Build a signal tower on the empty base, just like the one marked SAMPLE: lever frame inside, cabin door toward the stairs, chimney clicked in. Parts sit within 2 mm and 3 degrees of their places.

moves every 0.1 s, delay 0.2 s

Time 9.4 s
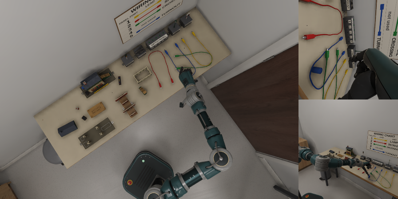C584 R560792320546571553427497568072t515488623i515606624m506544574r490540566l479539560e579727205

R498523499499501500500t500511501i500488501
R499524499t500512500i500489500
R499520499t500510500i500493499
R499514499t500511500i500492500
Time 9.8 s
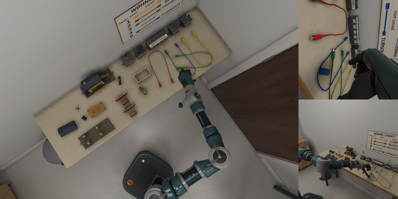C584 R559799320547571553427497569056t515498625i515594626m506544574r490540566l479539560e579731206

R499507499t500512500i500488500
R499502499t500511500i500489500
Rt500510500i500490500
Rt500509500i500495500
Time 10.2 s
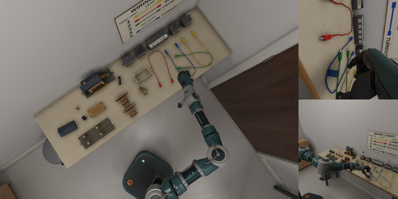C584 R559805320547571553427497569036t515512625i515581626m506544574r490540566l479539560e578735207

Rt500507500i500495500
Rt500502500i500495500
R500500499t500502499i500495499
Rt501515496i501484496m500500498r500501498l500500498
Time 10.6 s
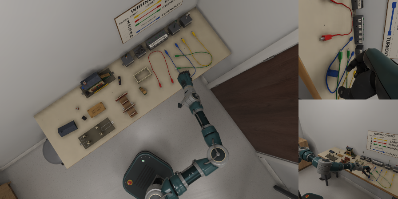C584 R559805320547571553427497569022t515522625i516574626m506544574r490540566l479539560e578735207

Rt500505499i500495499m500499500r500500499l500500499
R499499499t501511498i501489498m500500498r500500498l500500498
Rt499493502i499508502m500500502r500500501l500500501
hold
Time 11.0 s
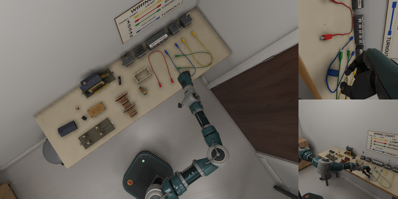C584 R560805320547571552427497569008t516530623i516563624m506543573r490540565l478539559e578735207

R497502499501500499500m500500502
R493508499
R492513500502499500500
R494516502
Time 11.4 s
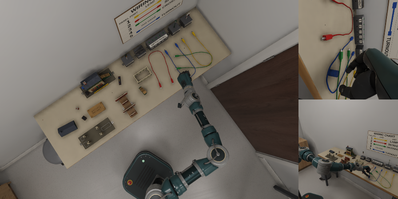C584 R559806320547570553427497569017t515524624i515570625m506543575r490540566l478539560e579736207

R498515503t501503500i500499500
R500511502t501507499i501495499m500500498r500500499l501500499
R501507501t500502500i500498500m500500499r499500500l501500500
Rt500502500i500498500
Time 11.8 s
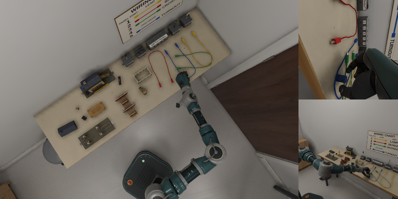C584 R557812321547570554427496568016t515525624i515569625m506543575r490540566l478539560e578742208

Rt500505499i500495499m500500499r500500499l500500499
Rt500501500i500499500m500500501r501500500l500500501
Rt500504499i500496499m500500499r500500499l500500499
Rt499502501i499499501m500500501r500500501l500500501
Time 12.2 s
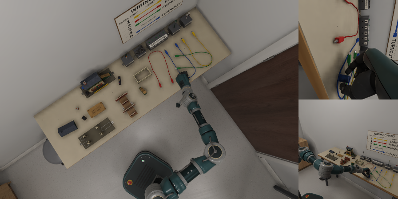C584 R558813322547570554427496568008t515531624i516565625m506543573r490540565l479539559e577743208

Rt500502501i500498501
Rt500502501i500498501
Rt500505500i500495500
Rt500505500i500494500
Rt500503499i500496499
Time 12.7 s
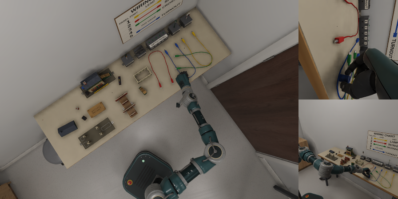C584 R558813322547570554427496568006t515533625i516563626m506543574r490540566l478539560e577743208

Rt501507497i501492497m500500499r500500498l501500498
Rt501512496i502489496m500500497r500500497l501500497
Rt501513496i502489496r500500497
Ri502489496m500500497r500500497l501500497
